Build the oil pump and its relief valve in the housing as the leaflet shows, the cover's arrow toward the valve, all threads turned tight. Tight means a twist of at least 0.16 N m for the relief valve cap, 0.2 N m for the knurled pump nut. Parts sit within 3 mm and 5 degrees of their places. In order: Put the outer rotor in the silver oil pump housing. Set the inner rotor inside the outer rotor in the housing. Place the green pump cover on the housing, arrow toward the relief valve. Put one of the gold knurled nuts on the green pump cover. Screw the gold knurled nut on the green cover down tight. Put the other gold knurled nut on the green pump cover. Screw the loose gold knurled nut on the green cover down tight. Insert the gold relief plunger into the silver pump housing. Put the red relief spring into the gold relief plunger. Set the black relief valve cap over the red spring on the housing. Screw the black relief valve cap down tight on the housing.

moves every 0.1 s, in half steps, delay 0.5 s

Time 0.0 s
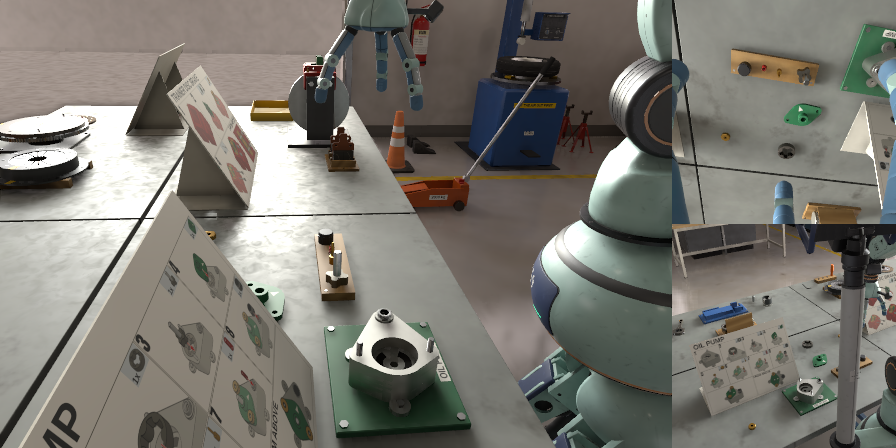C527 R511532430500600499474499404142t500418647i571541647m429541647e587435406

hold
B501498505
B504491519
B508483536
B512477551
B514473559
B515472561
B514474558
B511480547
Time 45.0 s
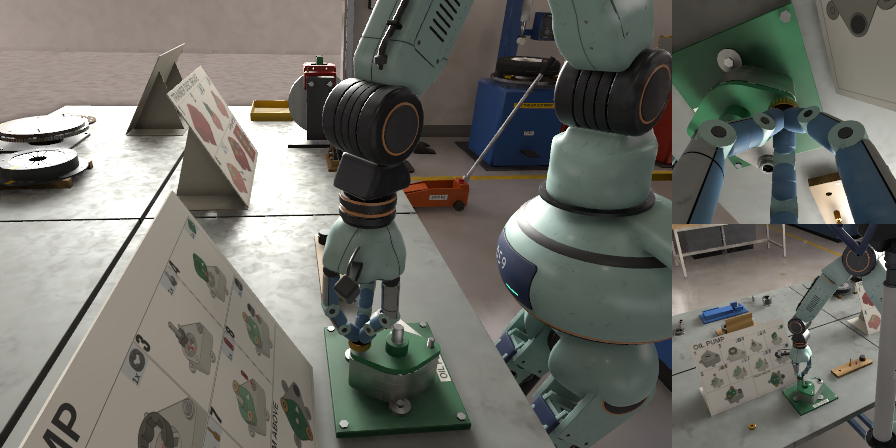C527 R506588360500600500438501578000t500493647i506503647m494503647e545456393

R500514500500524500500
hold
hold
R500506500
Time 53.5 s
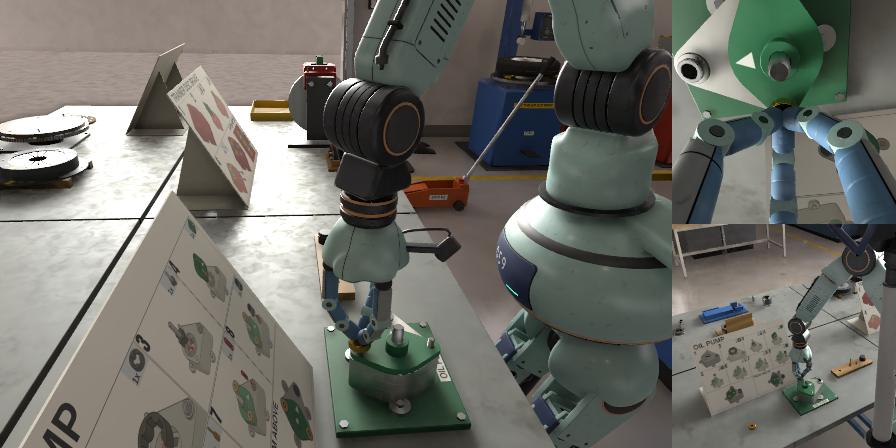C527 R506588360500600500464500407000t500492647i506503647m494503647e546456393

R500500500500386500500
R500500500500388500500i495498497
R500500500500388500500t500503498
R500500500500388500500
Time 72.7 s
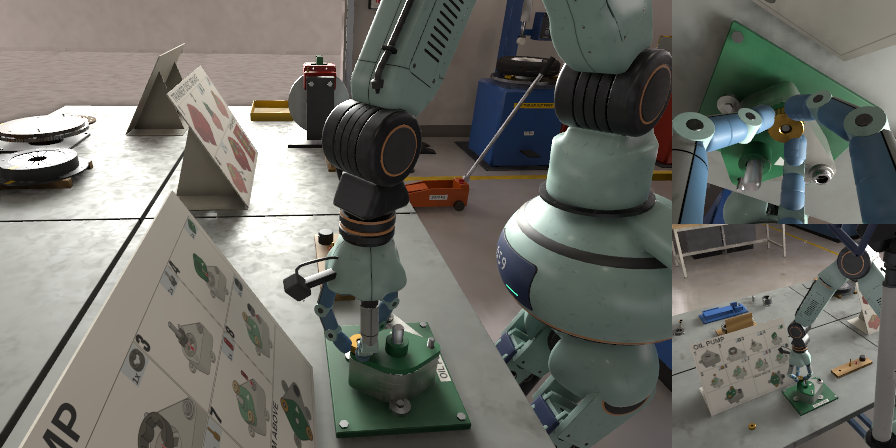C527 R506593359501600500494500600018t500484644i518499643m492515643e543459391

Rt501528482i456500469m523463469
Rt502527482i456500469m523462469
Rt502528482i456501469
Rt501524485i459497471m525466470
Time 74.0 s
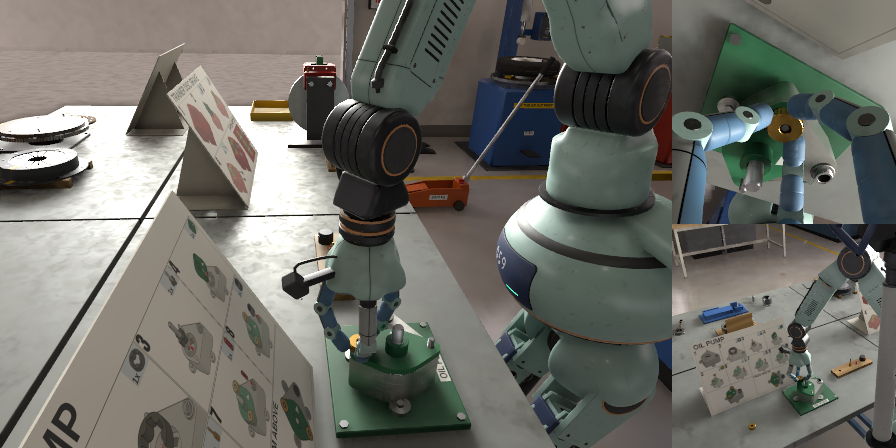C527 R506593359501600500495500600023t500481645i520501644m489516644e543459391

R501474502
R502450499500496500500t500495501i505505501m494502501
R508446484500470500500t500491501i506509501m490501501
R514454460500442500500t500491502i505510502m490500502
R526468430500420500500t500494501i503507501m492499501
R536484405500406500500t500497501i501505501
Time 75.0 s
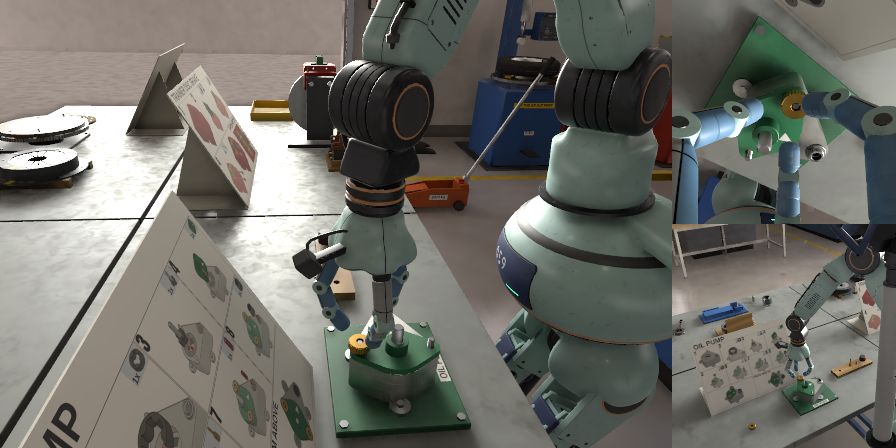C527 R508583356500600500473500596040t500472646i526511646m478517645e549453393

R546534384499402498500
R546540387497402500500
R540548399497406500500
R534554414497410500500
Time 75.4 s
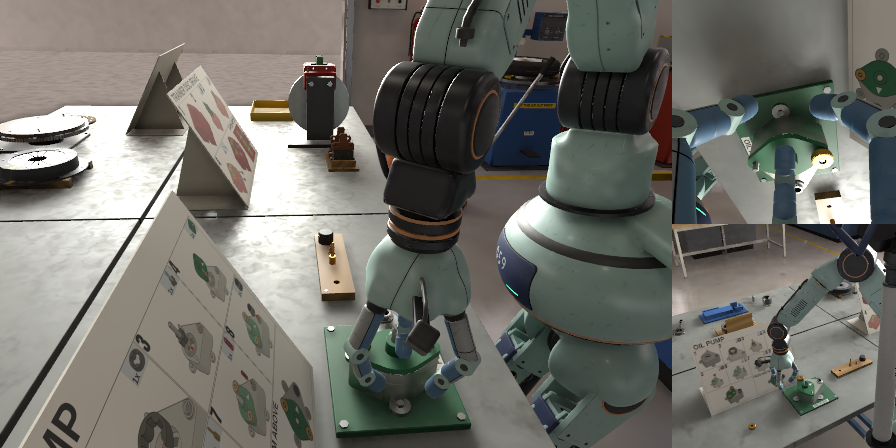C527 R518582329500600501411500545046t500469646i527515646m473516646e553459377

R524556443497430500500
R512548473497456500500
R504528492497480500500
R499508498500494500500
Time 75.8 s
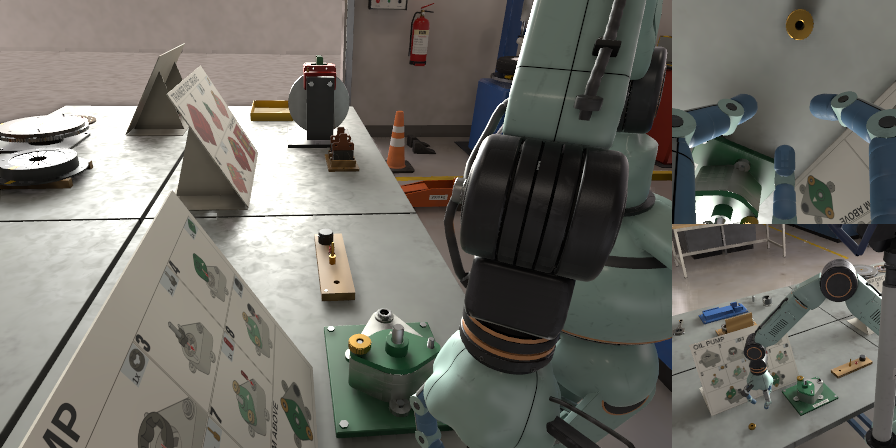C527 R528590305500600501404500473046t500469646i527515646m473516646e556471361

R498500501500500500500
hold
R498502501
R498510504
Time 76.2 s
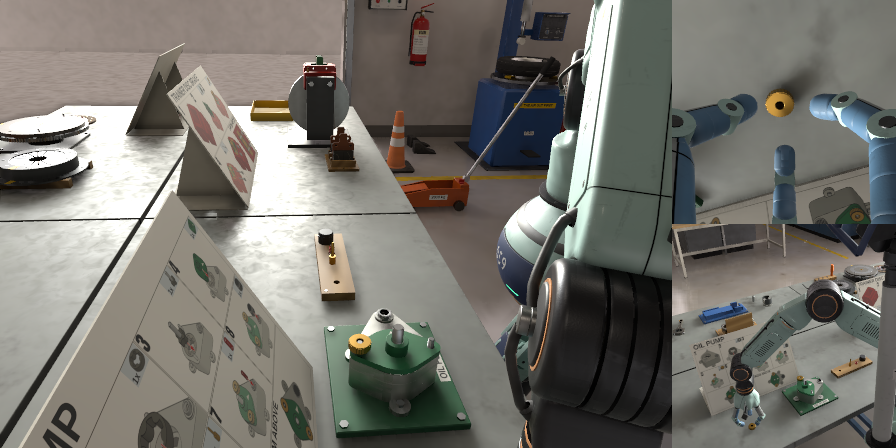C527 R533600294500600500426501433046t500469646i527515646m473516646e556480354

R498518507
R497524510
R499524508498500501500t500505500i495497500m504497500
R498522504t500511500i490494500m509494500
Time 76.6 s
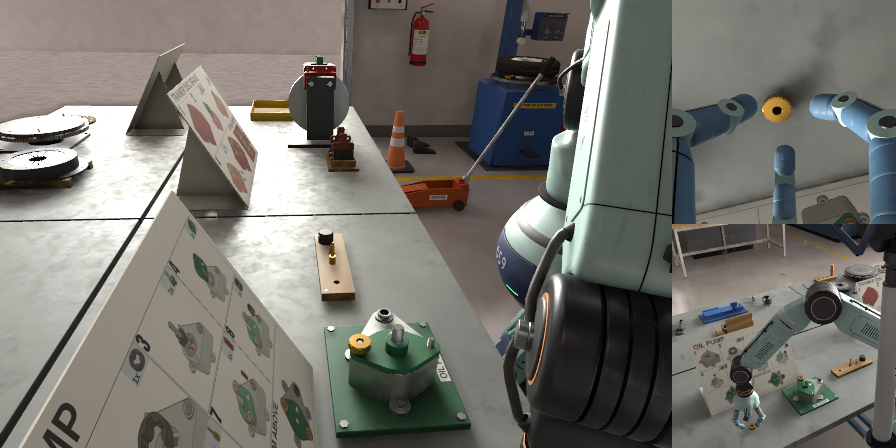C527 R532601294500600500427500432046t500469646i527515646m473516646e556480354

R498520501t500511500i490494500m509494500
R500514500t500502500i499499500m501499500
Rt500504498i494497497m505497498
Rt500504500i497498500m503498500
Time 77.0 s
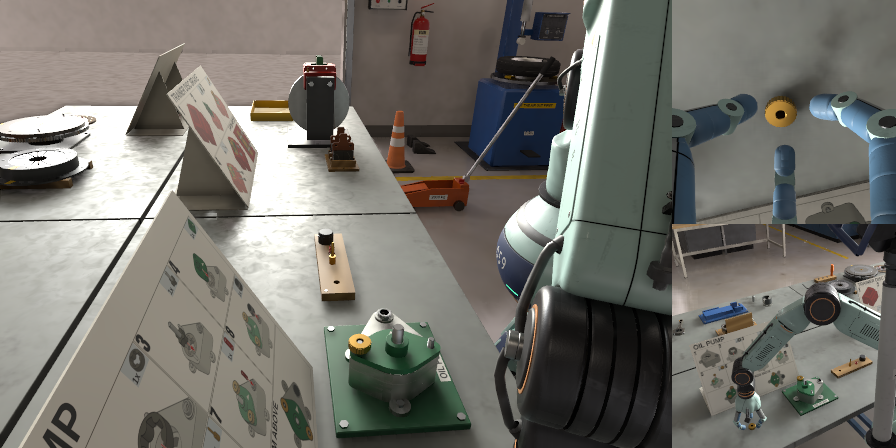C527 R532605295500600500426500432046t500469646i527515646m473516646e555482353

Rt500503501
Rt500499500i499500500m500499500
Rt500504497i493496495m506496496
Rt500510495i487492492m512493493
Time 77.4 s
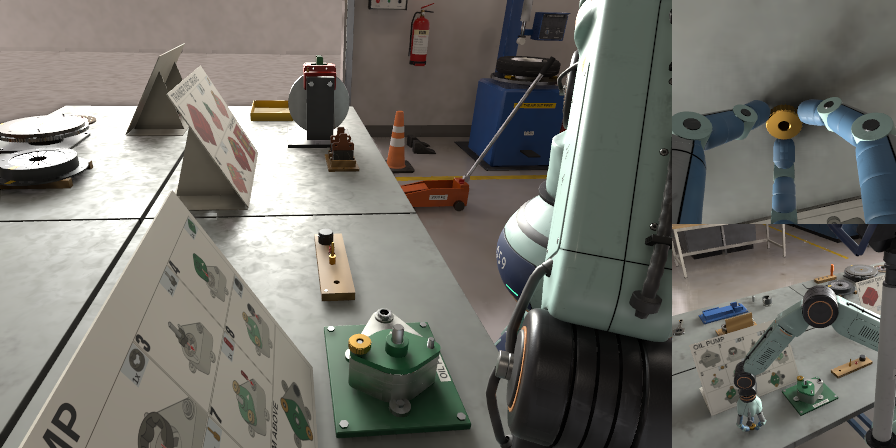C527 R532609296500600499426500432028t500478646i519511647m480511646e555484352

Rt500511495i486492492m514493493
R500496500500498500500i487492493
R498480501500494500500
R499460508500484500500
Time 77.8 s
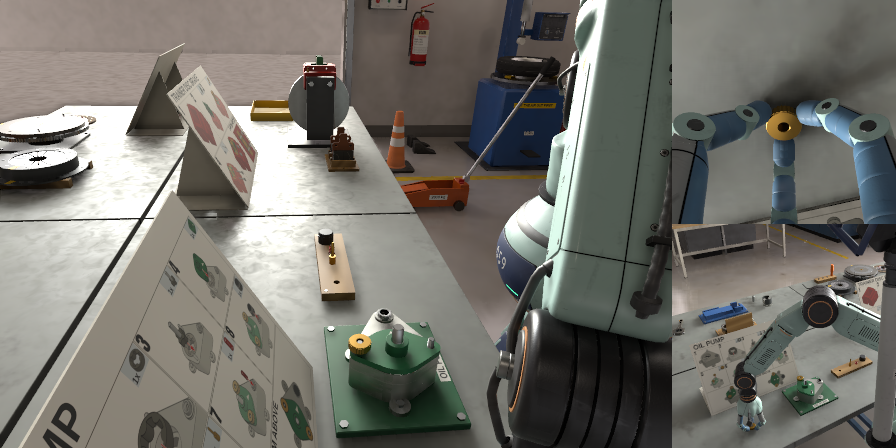C527 R532608296500600499426499432024t500480647i517510647m482510646e555484352

R499442531500460500500
R498432555500438500500
R497434579500424500500
R494444599503418500500
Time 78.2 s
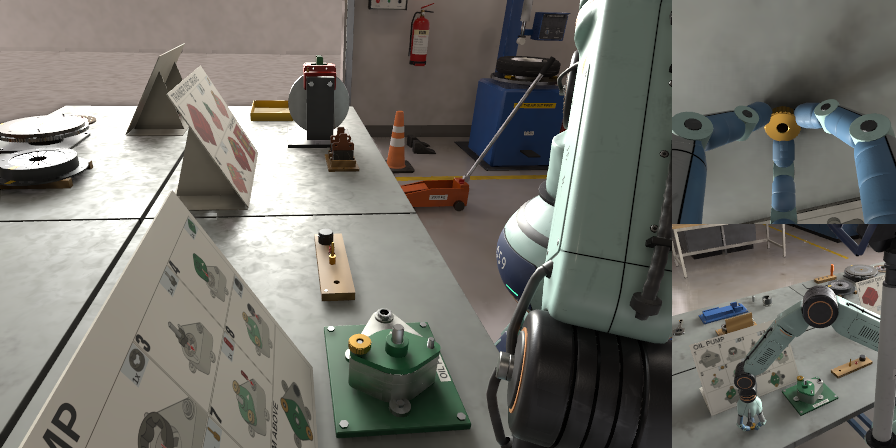C527 R532608296500600499427499432021t500481645i515509645m484509645e555484352

R493456607503416500500
R494464612503414500500
R496472613503414500500
R495478616503414500500
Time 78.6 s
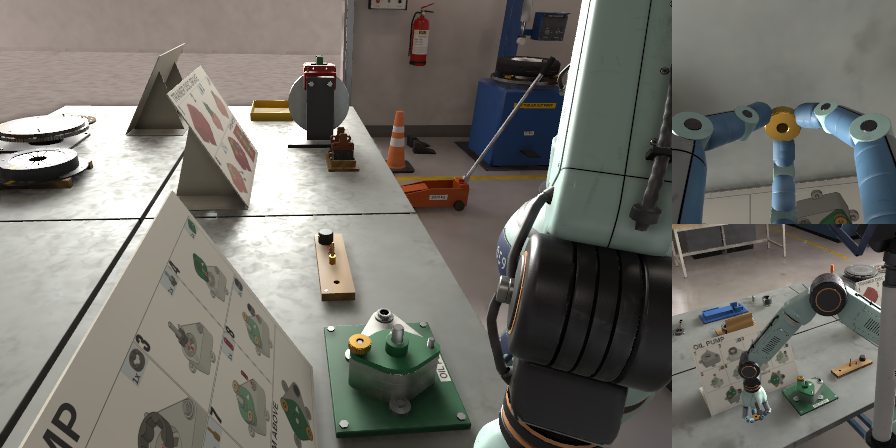C527 R532597302500600499449499414021t500481645i515509645m484509645e556473359

R495486616503412500500
R494492612503412500500
R495502596503416500500t500511495i488491493m512493494
R497510577503424500500
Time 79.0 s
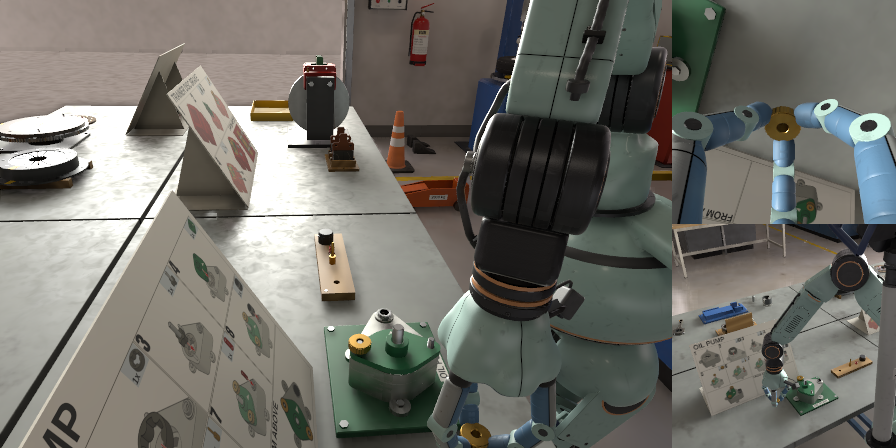C527 R530586328500600499519499402021t500481645i515509645m484509645e558455380

R499518547503444500500
R499522521503468500500
R499516506501486502500
hold
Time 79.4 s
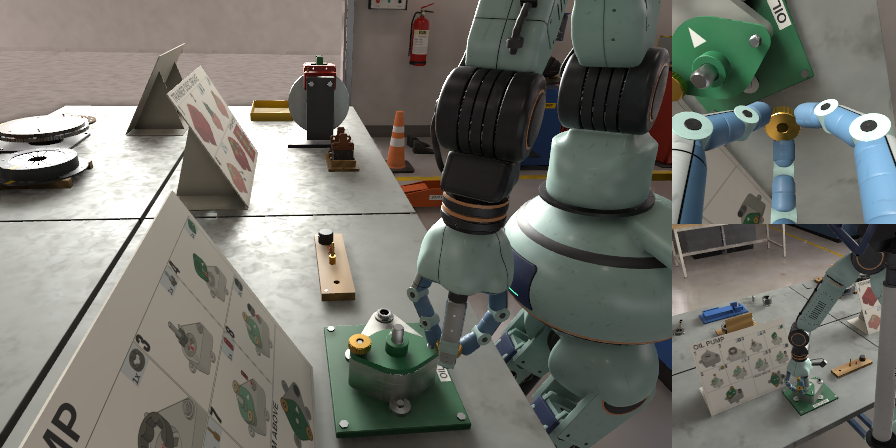C527 R529583353500600498575499434021t500481645i515509645m484509645e558448393

R500500500500500500500
hold
hold
hold
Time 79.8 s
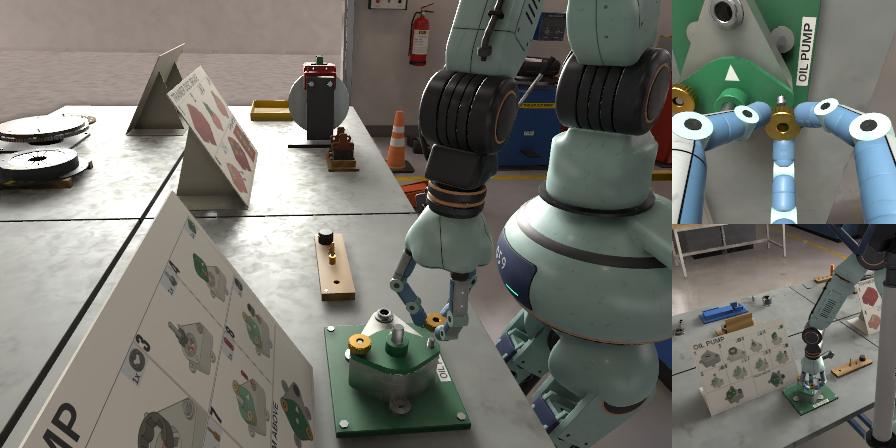C527 R529587362500600500594500465021t500481645i515508645m484509645e556449394

R499506498
R497512500502500499500
R497514500
R500512500
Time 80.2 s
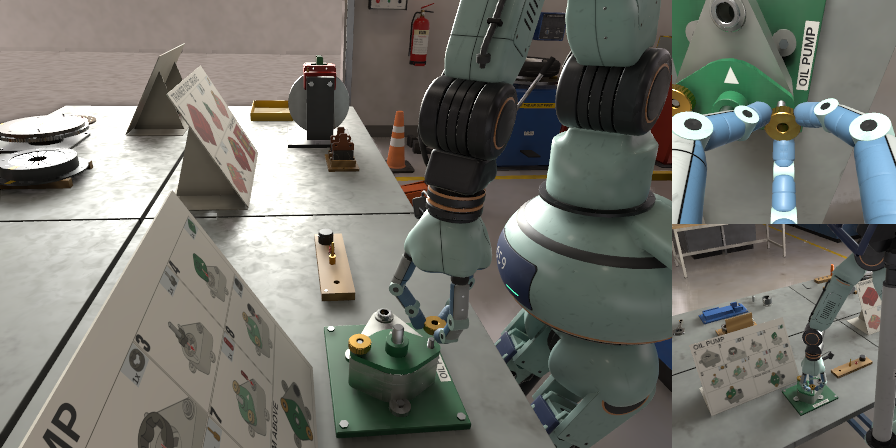C527 R529587362500600499594500466021t500481645i515508645m484509645e556449394

R500510500
R500510500
hold
hold
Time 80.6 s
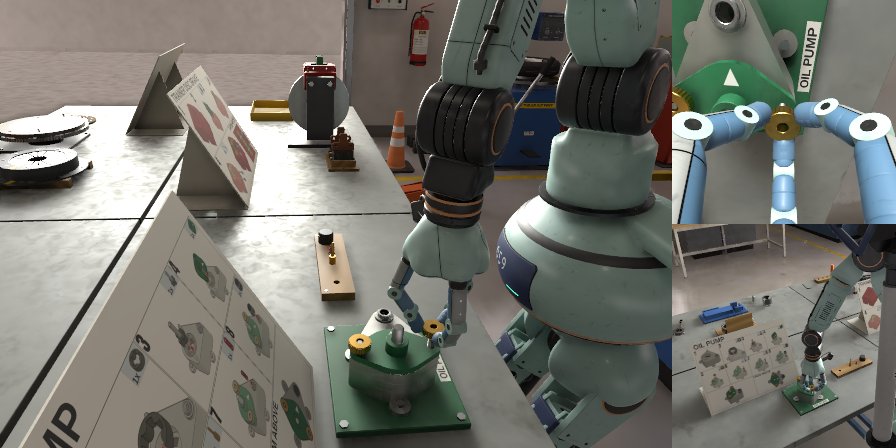C527 R529589362501600500594500466021t500481645i515508645m484509645e555450393

hold
R500500500500540500500t500510495i490493494m510494495
R500500500500580500500t500509496i491493495m508495496
R500500500500592500500t500508496
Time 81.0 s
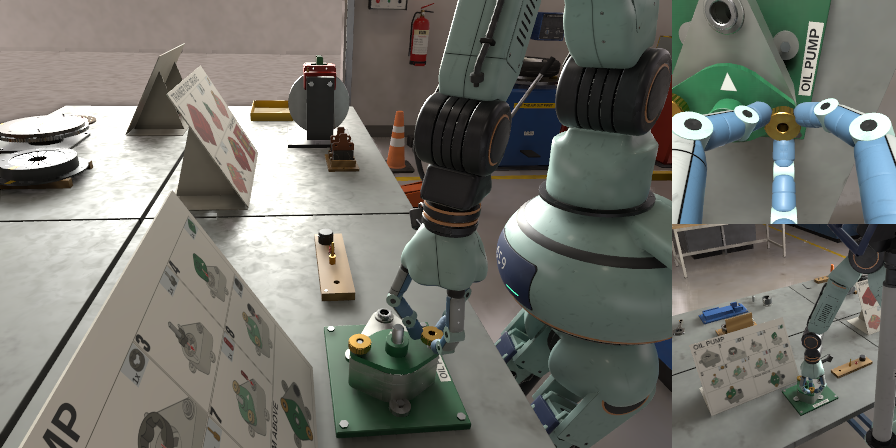C527 R529591362501600500594500466021t500481645i515508645m484509645e553451392

R502500499500594500500i492494496m507495497
R502500499500596500500
R500502500500588500500t500506498i494496498m505497498
R500502500500554500500t500502499i498498499m502499499
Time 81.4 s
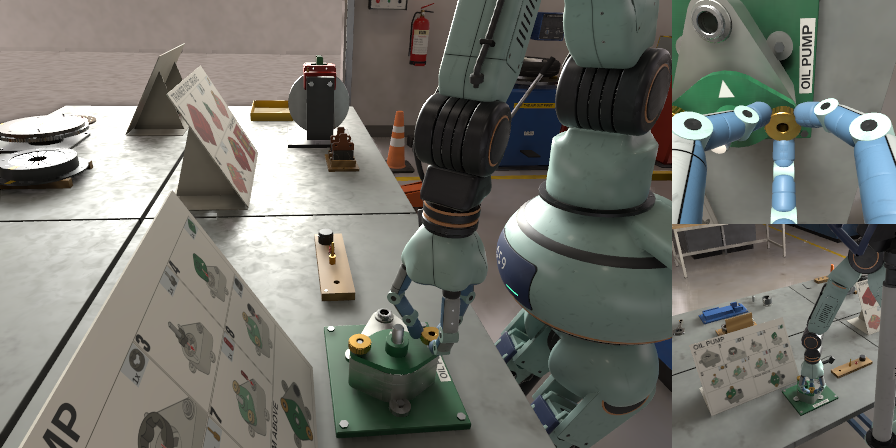C527 R529591362501600500580500440021t500481645i516508645m484509645e553451392

R502500499500520500500t500499500i501500500m500501500
Rt500497500i503502500m498501500
Rm498502500
hold
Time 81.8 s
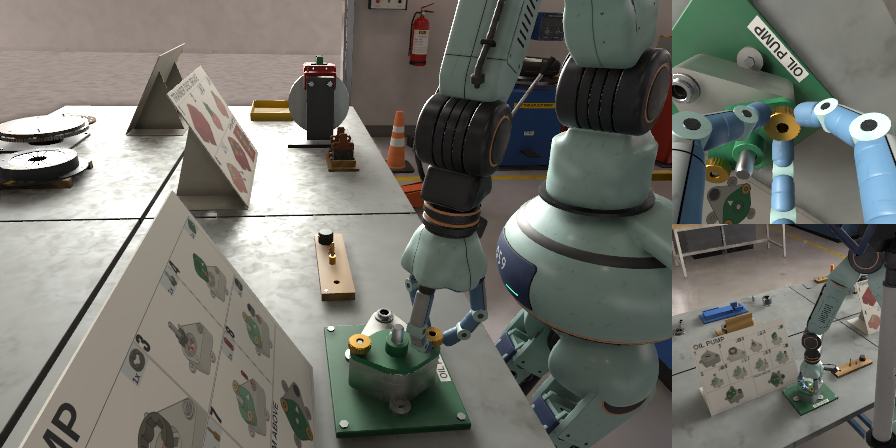C527 R529591362500600500530500405021t500481645i516508645m483509645e554451392

Rt500499500
hold
R500496500i502501500m499500500
R498478501t500499500i503502500m498501500
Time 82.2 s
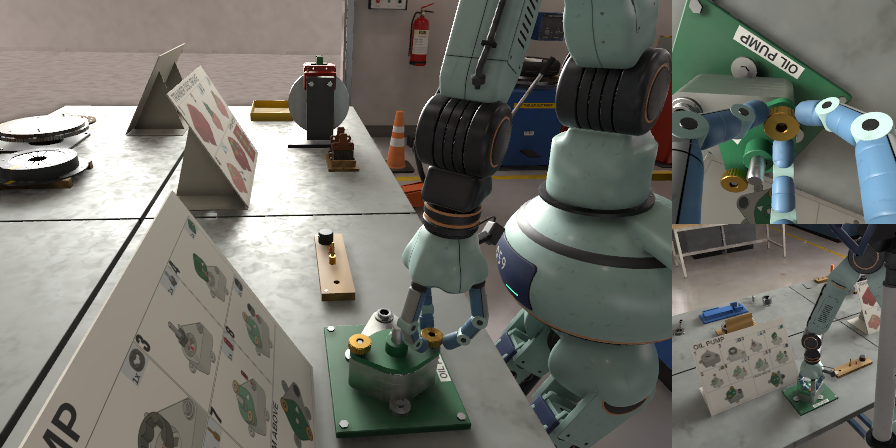C527 R529592361500600500514500401027t500477646i518510645m482510646e553451391

R498462501500492500500t500503501i497499501m502499501
R498466501500460500500i497499501
R500480500500426500500t500504501
R499492498500408500500t500505500i496498500m504498500
R500498500500404500500t500505500i496498500m504497500
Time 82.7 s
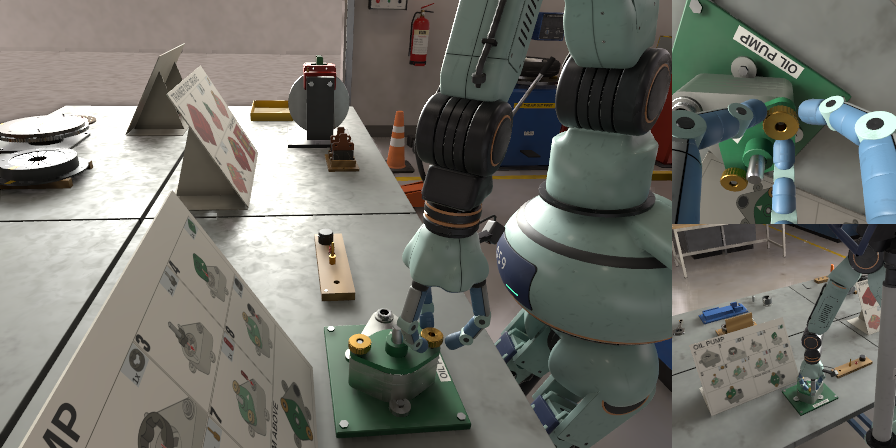C527 R529591361500600500514500401030t500476646i520511646m481511646e554451392

R500500500500406500500t500506500i496498500m504497500
R500500500500408500500t500505500i496498500m504497500
R500504500500408500500t500505500i496497500m504498500
R500508500500408500500t500505500i496497500m505498500
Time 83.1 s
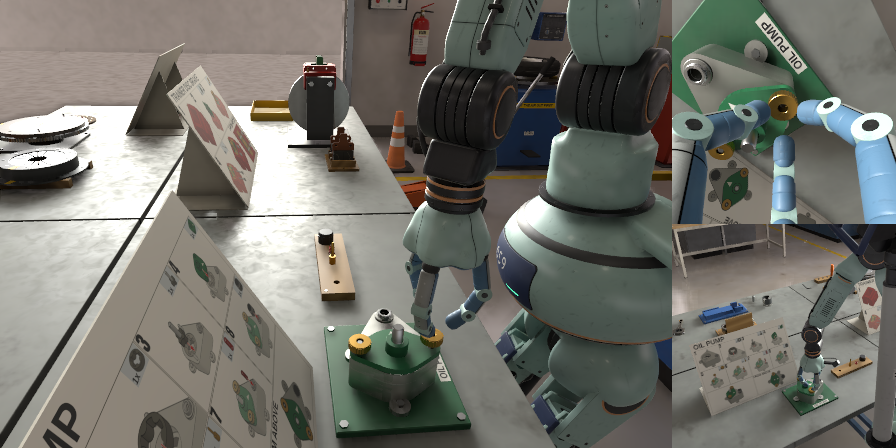C527 R529584361500600500558500419023t500481647i517510647m483510647e558447395

R500510500500410500500t500505500i495497500m505498500
R500510500500410500500t500506500i495498500m505497500
R500508500500408500500t500505500i495497500m505497500
R500508500500414500500t500502499i497498499m503498499
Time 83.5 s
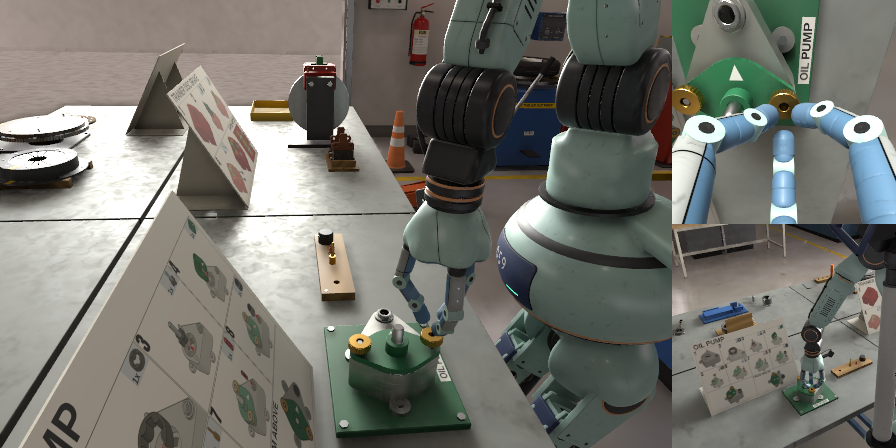C527 R529585361501600500597499477011t500488647i512507647m488507647e558448395

R500514500498448501500t500505497i494496496m506496496
R500516500498490501500t500506497i493496496m506496496
R501512502500544500500i494496497
R501512502502588499500t500508496i491494495m509494495
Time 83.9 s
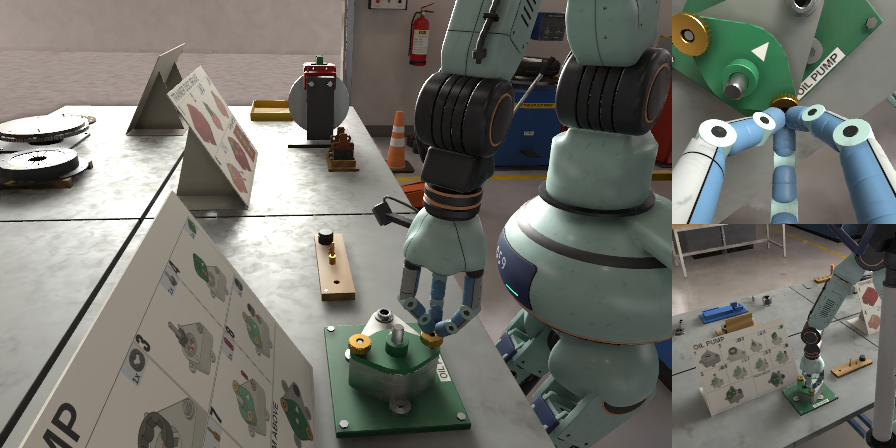C527 R529587362501600500589499545001t500493648i508505648m493505648e556449394

R501512502502606499500t500511495i487492493m512492493
R503512500502612499500
R503512500502614499500
R503512500500614497500
